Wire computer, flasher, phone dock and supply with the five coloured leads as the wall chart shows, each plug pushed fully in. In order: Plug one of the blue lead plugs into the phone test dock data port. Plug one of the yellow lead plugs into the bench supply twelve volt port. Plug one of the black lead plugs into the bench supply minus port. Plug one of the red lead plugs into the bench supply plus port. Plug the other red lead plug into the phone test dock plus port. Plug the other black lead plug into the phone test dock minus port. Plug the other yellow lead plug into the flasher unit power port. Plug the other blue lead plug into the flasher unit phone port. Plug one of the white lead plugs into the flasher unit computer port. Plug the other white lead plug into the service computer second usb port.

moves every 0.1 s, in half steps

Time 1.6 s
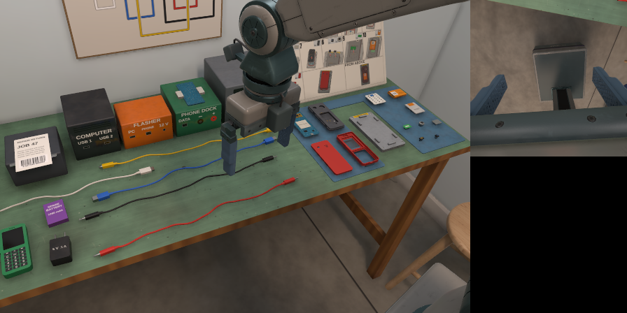C543 R516611370500600500578500563110e574512317

hold
B501500504
B505500515
B509500531
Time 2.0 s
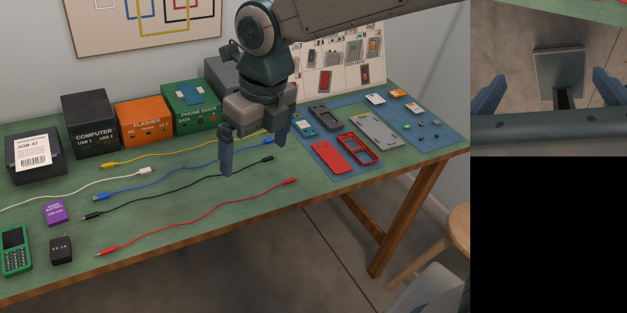C543 R513611368500600500576500565110e573512317

B514501546
R497500499 B517501557
B520501565
R499500498 B521501569
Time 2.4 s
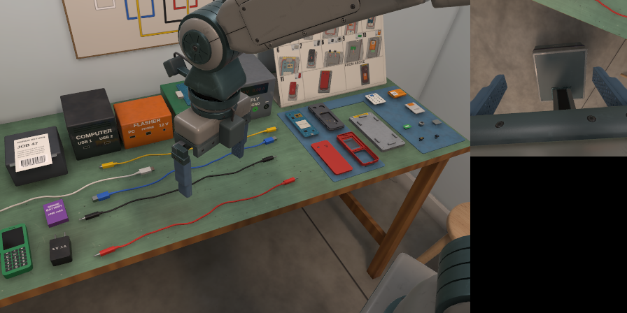C543 R495611357500600500563500578110e564512317

B522502572
B521502571
B520501565
B518501556
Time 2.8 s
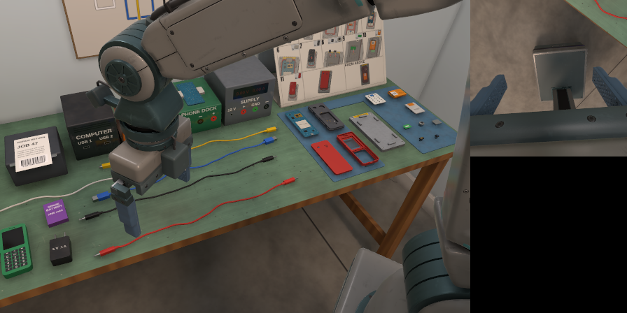C543 R478611340500600500546500589110e553512316

B514501546
B510501534
R503500501 B506500518
hold
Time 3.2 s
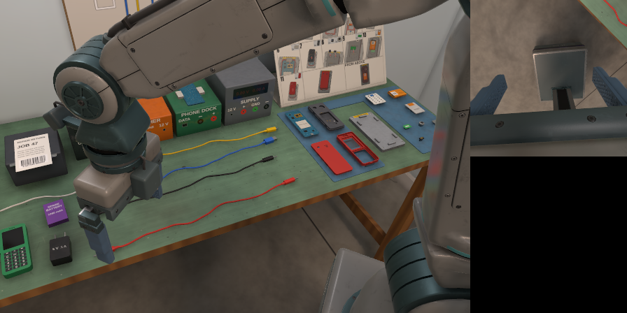C543 R471611332500600500538500593110e547512314

R502500504
hold
hold
hold
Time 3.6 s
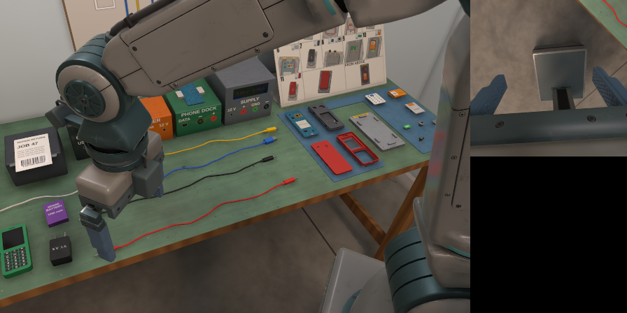C543 R472611333500600500538500592110e547512314

R507504515500508500460
R511510530503516501460
R517514547504526500460
R522518558504532500460
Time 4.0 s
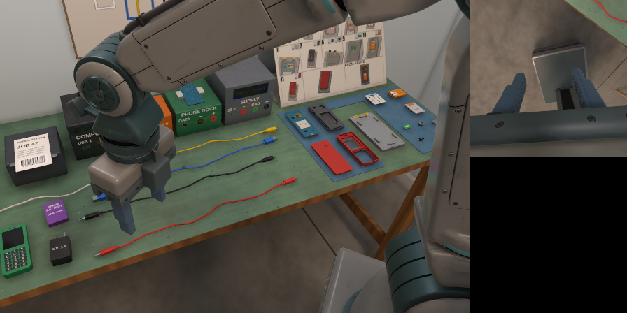C543 R475613341500600502551498586044e548512315

R525520564504536500469
R525520565504536500500
R526522567506538499500
R527522569506538499500
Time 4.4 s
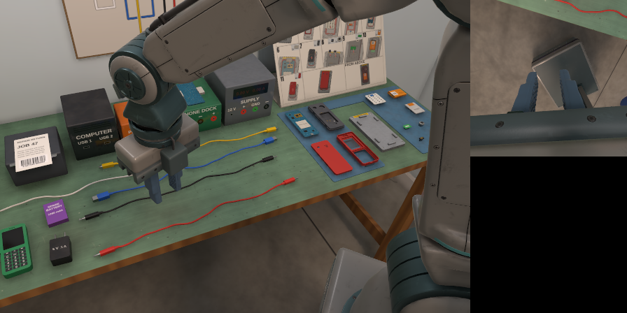C543 R480618355501600506573495568027e546513317

R527522569504536500500
R526522567504536500500
R526520567507538501500
R526520567507538501500
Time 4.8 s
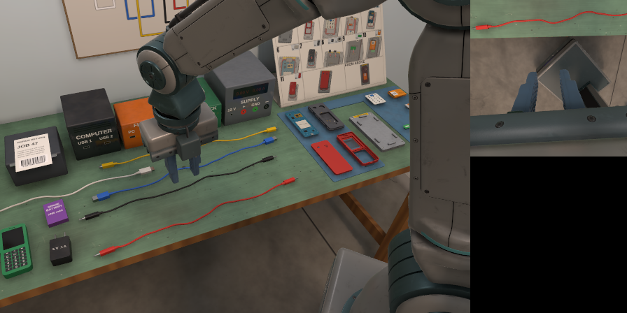C543 R486623370502600509589494544027e542514321

R526520567506538499500
R524522568506538499500
R526522567506536499500
R526520567505536502500
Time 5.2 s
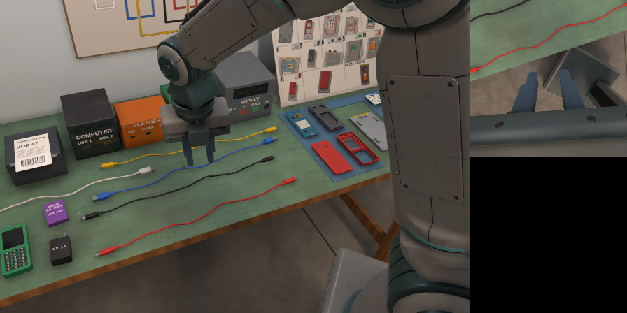C543 R492627385506599512598492517027e536517325

R526520567505538502500
R526522567506538499500
R524522568506536499500
R526522567504536500500
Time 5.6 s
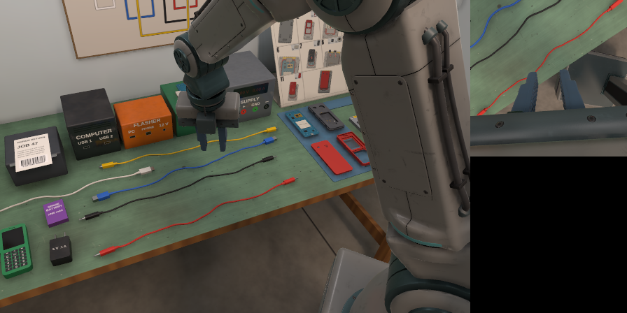C543 R497632400509599514599493488027e530521332

R526520567504538500500
R526520567507538501500
R526522567507536501500
R526522567506536499500
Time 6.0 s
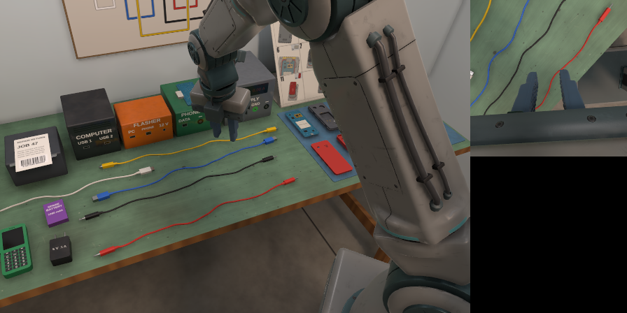C543 R503637415513598514592494460027e523527340

R524522568506538499500
R524522568506538499500
R526522567505538502500
R526522567505536502500
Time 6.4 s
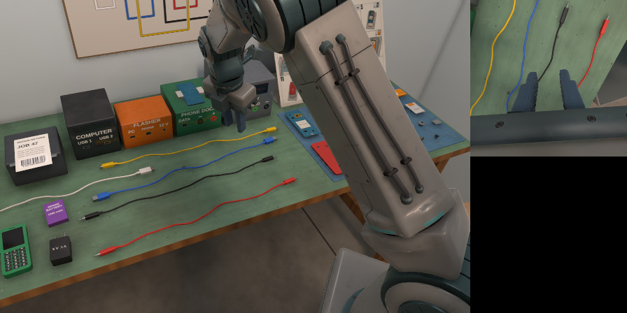C543 R509642429517598513576496435027e517535349

R526520567506536499500
R525520565506536499500
R523520560504534500500
R521518552504530500500
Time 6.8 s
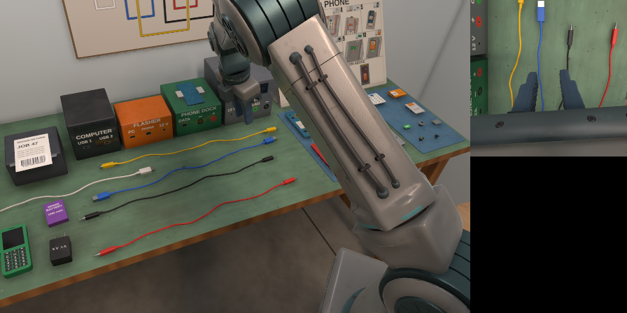C543 R514646443520597512556498417027e514545360

R516512539504522500500
R509508524503514501500
R503502512
R502500504
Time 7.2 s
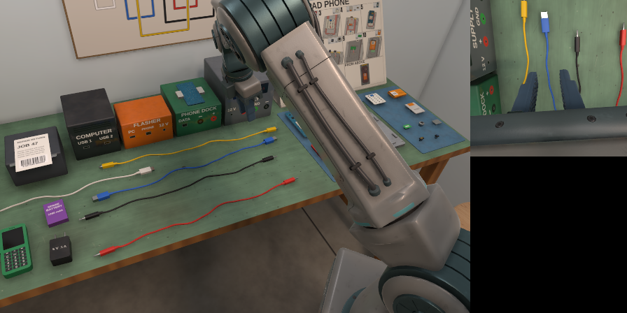C543 R516648448521597511549500413027e513550364

hold
hold
R512516508
R526534514
R543552522
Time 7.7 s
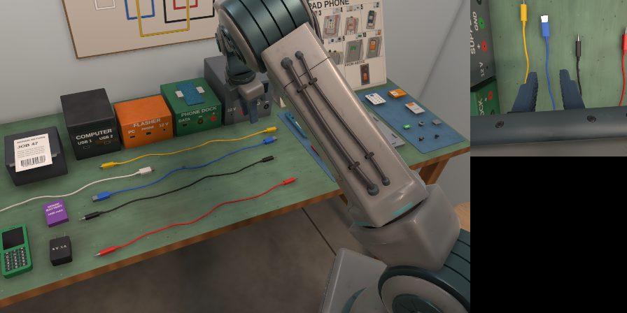C543 R519651450521597512549500413027e514551367

R552562527
R553564529
R547558525
R534544517
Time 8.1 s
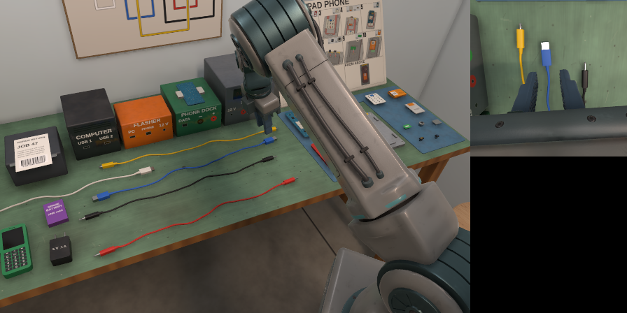C543 R530665455521597511549500413027e517559376

R523528512
R511512506
R503502501502500499500
hold
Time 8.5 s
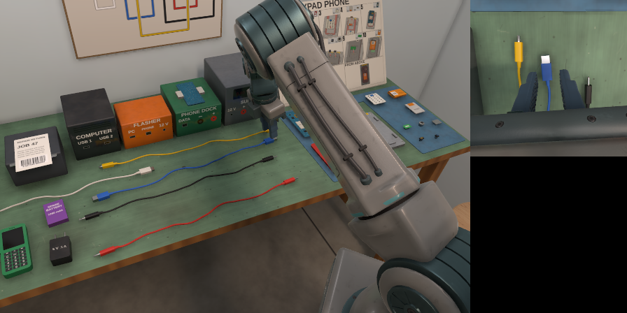C543 R533668457521597512549500413027e518561378

hold
R501516502
R501532502501500502500
R500534500
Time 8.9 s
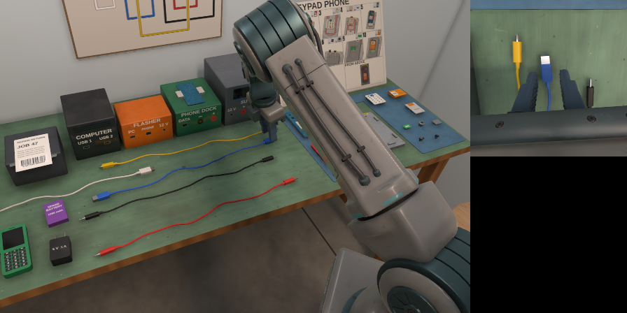C543 R533672457521597512549500413027e518563379

R500524500
R500516500
R500512500
R500510500
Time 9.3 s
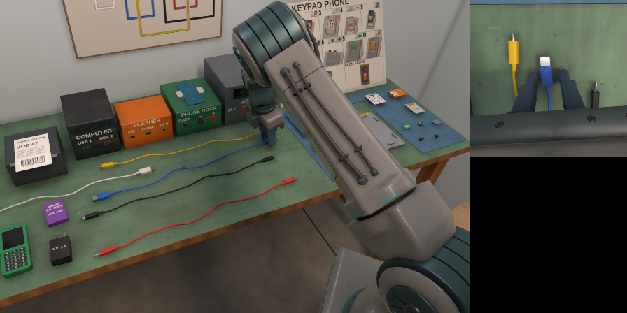C543 R533676457521597512549501413027e518566381

R500508500
R500508500
R500506500
R500506500
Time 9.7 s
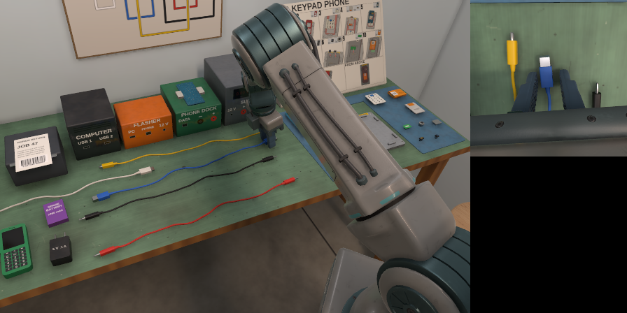C543 R533677457521597512549501413028e518566381

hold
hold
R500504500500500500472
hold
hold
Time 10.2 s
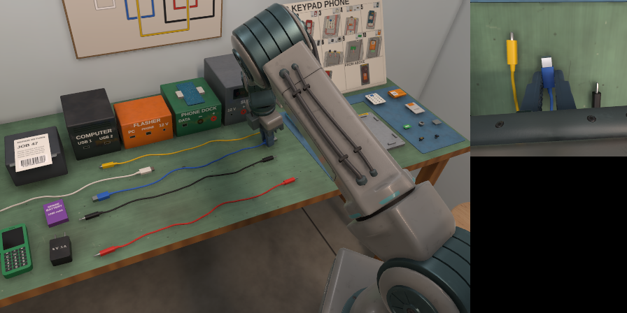C543 R533677457521597512549500413014e518566381

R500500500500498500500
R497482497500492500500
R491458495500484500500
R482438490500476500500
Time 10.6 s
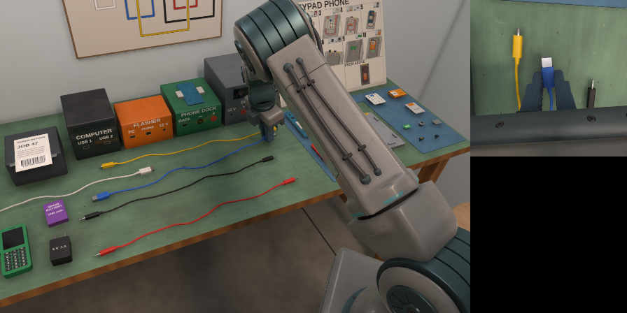C543 R531671456520597514556501417014e518563379

R473434488498470501500
R463448486498464501500
R455466483500462500500
R450484483499464498500
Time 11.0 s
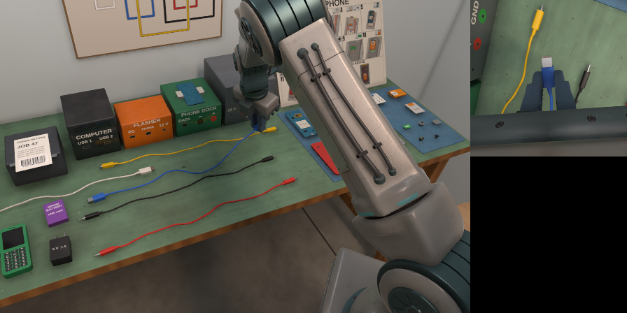C543 R523661453515597519576501436014e520552373

R446494483499464498500
R444500484500462500500
R444502484501462502500
R446502483499464503500
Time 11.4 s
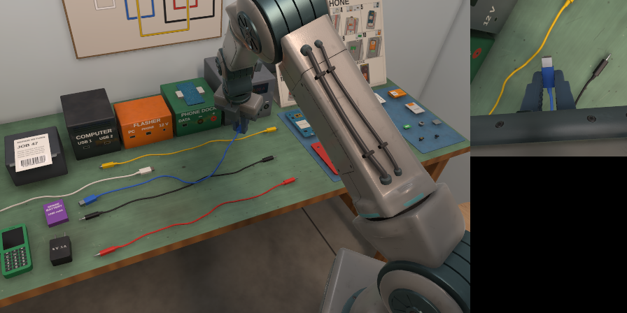C543 R511661449509597522591500460014e519550370

R447502485498464501500
R445502486500462500500
R445502486500462500500
R446502487500464500500
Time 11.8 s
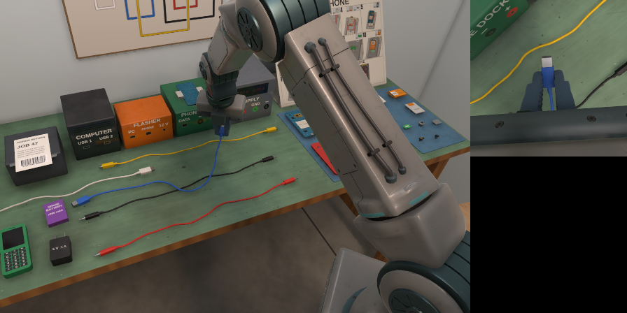C543 R499662446503597524599500487014e519549369

R446502487500464500500
R446502487500462500500
R446502487499462503500
R448506493499462503500
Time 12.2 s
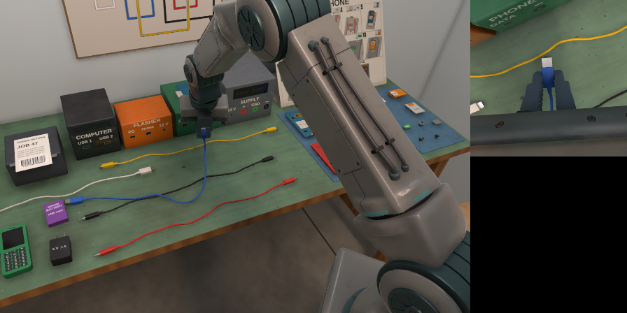C543 R487662444496597523599500516014e519549369

R452510500500464500500
R461520511500468500500
R472528521500474500500
R485530525501482502500
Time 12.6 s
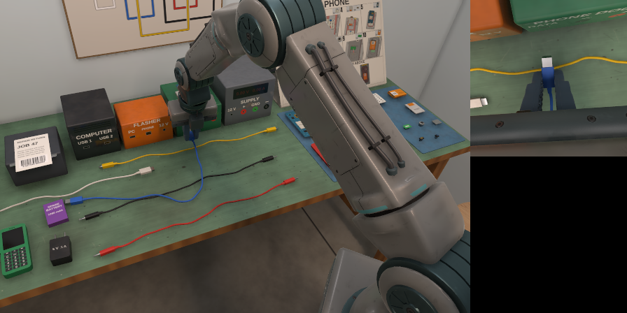C543 R479667447491597522593500537014e519555374

R492524521501486502500
R497512512
hold
hold
R499500498
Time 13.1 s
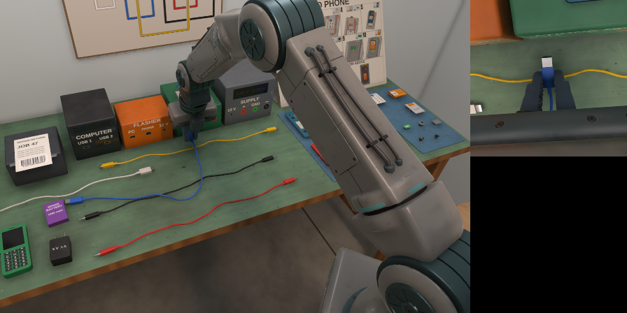C543 R479669449489597522591501541014e520558377

hold
hold
R497496512499500498500
R492492526
R490494527
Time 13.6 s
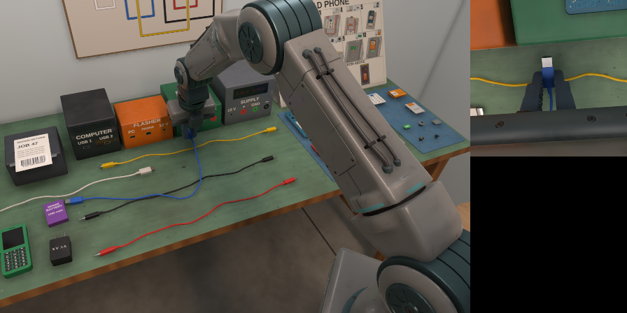C543 R478669452490597521591500541014e519560378

R490496522
R492498521
R492500521
R488500523
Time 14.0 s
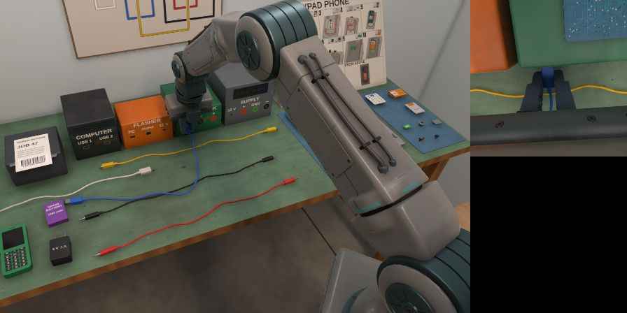C543 R476668456491597521591500541014e519564380

R488500523
R488500523
R491500515505498502500
hold
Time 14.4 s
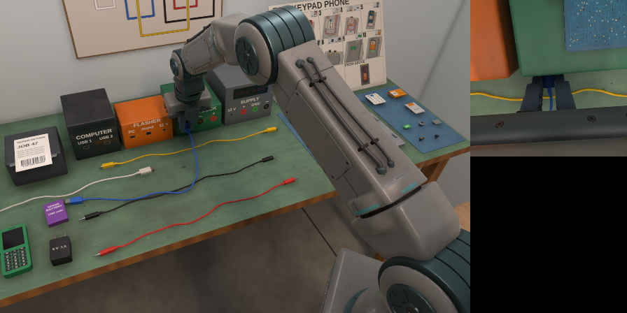C543 R475668457492598520591499542014e519566381

hold
R496500506
R498500501
R500500500
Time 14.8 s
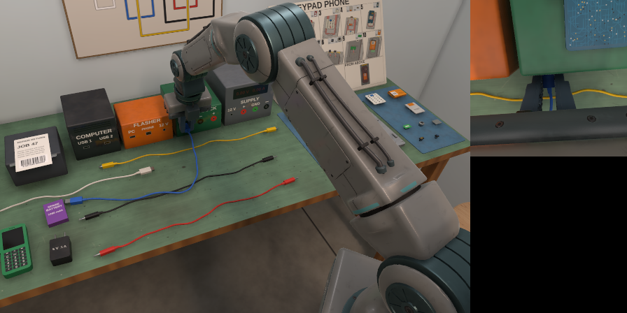C543 R475668457491597521591499542014e519565381

hold
hold
R500498500500500500513
hold
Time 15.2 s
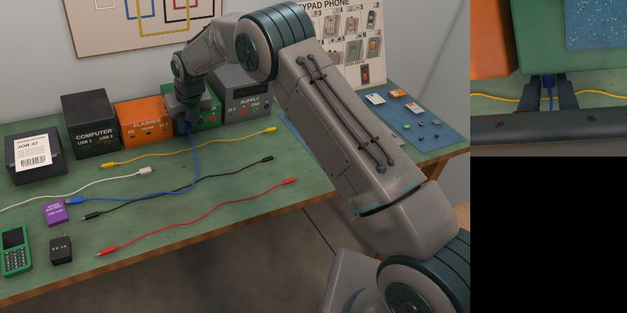C543 R475668457491597522591499542027e519564381

hold
hold
R501490497500504500500
R503470492500512500500
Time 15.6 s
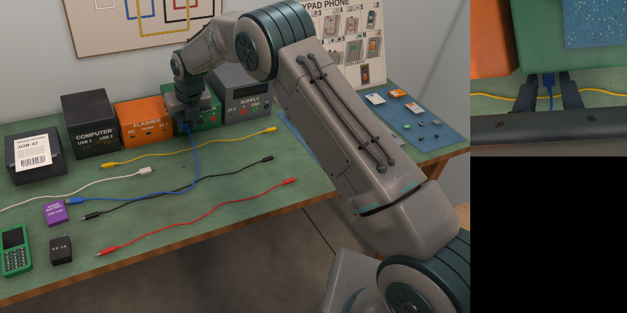C543 R476666457491597522592499540027e519564380

R510454489501520502495
R520452491503528501500
R530464499502534499500
R537482505502536499500
